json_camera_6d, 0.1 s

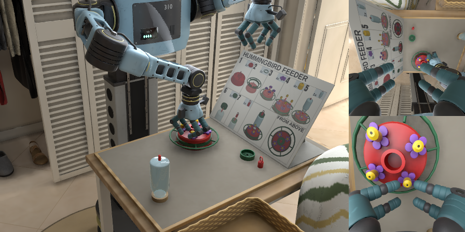R 51 71 1264, -2 89 46, 74 32 -59, 21, tips 19 -18 109, 19 19 109, -19 19 109, -19 -19 109. L 254 -216 1137, -2 88 47, -83 25 -50, 45, tips 19 31 115, 19 -31 115, -19 -31 115, -19 31 115. Base. Camera 711, 1 -89 -46
{"right": {"position": [0.051, 0.071, 1.264], "rotation": [0.672, -0.334, 0.661, 0.740, 0.324, -0.589], "gripper": 0.021, "thumb": [0.019, -0.018, 0.109], "index": [0.019, 0.019, 0.109], "middle": [-0.019, 0.019, 0.109], "ring": [-0.019, -0.019, 0.109]}, "left": {"position": [0.254, -0.216, 1.137], "rotation": [0.554, 0.395, -0.733, -0.832, 0.247, -0.497], "gripper": 0.045, "thumb": [0.019, 0.031, 0.115], "index": [0.019, -0.031, 0.115], "middle": [-0.019, -0.031, 0.115], "ring": [-0.019, 0.031, 0.115]}, "base": [0.000, 0.000, 0.000]}

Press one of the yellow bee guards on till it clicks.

{"right": {"position": [0.041, 0.050, 1.269], "rotation": [0.716, -0.314, 0.624, 0.698, 0.344, -0.628], "gripper": 0.013, "thumb": [0.019, -0.013, 0.109], "index": [0.019, 0.014, 0.109], "middle": [-0.019, 0.014, 0.109], "ring": [-0.019, -0.014, 0.109]}, "left": {"position": [0.254, -0.216, 1.137], "rotation": [0.554, 0.394, -0.733, -0.832, 0.247, -0.496], "gripper": 0.046, "thumb": [0.018, 0.031, 0.115], "index": [0.019, -0.031, 0.115], "middle": [-0.019, -0.031, 0.115], "ring": [-0.019, 0.031, 0.115]}, "base": [0.000, 0.000, 0.000]}
